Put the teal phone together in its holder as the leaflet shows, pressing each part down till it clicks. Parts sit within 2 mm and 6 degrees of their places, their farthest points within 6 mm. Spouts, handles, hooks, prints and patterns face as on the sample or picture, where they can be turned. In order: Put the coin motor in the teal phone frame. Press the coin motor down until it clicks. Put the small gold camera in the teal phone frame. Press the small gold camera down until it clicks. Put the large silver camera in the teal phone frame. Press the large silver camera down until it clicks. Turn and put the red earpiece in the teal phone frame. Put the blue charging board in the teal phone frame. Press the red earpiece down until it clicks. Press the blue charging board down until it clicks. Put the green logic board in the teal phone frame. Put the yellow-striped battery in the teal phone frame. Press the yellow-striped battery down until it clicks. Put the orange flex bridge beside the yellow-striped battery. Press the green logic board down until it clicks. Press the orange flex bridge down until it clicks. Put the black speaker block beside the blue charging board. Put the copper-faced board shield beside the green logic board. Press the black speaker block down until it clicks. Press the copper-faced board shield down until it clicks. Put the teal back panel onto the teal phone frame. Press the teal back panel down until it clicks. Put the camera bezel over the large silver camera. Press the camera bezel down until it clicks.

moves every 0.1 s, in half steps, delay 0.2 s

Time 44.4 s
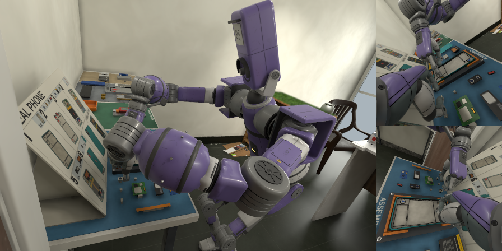C525 R467601397503599513476513404000t533578594i529610621m505540564r490537559e488571483 L468602363499600503539504408009t517470606i518436608m506456574r490460566e548564325

R499540504 L494502501500502500500
R500542502i500498501
R500542502 L497502497
hold
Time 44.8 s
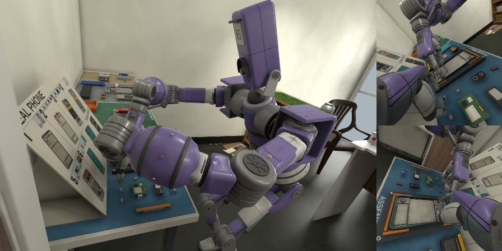C525 R467603398502600508476508403000t533578594i529612620m505540564r490537559e488573486 L466602364499600503534503406009t517470606i518436608m506456574r490460566e543564330

R500538500517502496500
R500524500i499497502
R500508498
R501492496i498497502
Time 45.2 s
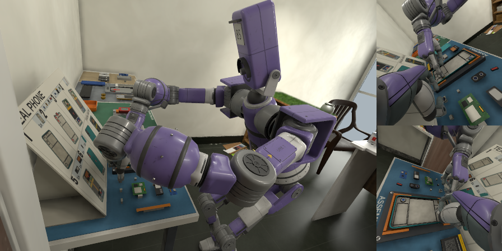C525 R467603397502600506475506403000t533578594i530611620m505540564r490537559e489574487 L466602364499600503534503406009t517470606i518436608m506456574r490460566e543564330

R499476496i498496502
R498464500
R496460509i500499500
R490472535i501502499
